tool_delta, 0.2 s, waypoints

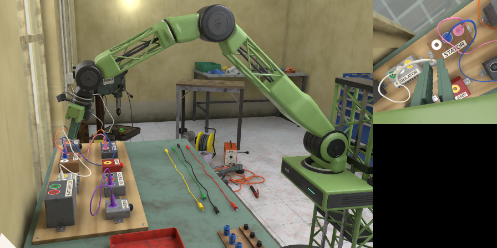R -400 384 1143, -31 95 3, 7 -1 100, 10. Base. Camera 1374, 1 27 96, 100 -2 0

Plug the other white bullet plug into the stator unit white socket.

R515507560500523503491 B500500500
